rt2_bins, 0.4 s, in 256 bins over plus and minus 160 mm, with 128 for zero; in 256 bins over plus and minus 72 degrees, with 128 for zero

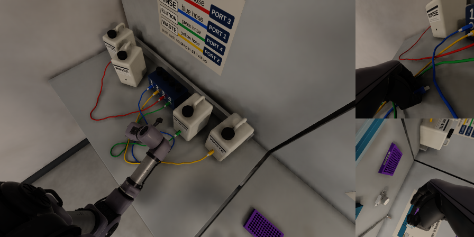R 238 -369 1029, 42 -85 -33, 88 47 -9, 24, tips 15 27 124, 22 66 125, 5 66 125, -11 40 66, -27 38 59. L 363 381 866, 15 10 -98, 16 -98 -7, 12, tips 15 -31 125, 21 -58 126, 5 -58 126, -11 -40 66, -27 -38 59. Base. Head 36 62. Camera 212 38 1621, 38 28 -88, 59 -81 0

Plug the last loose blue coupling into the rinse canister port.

0 128 128 128 128 128 128 192 128 128 128 128 128 128 128 128 128 128 128 128 128 128 128 128 128 127 128 128 128 255 132 97 113 126 144 121 128 139 120 128 128 125 128 128 126 128 128 128 128 128
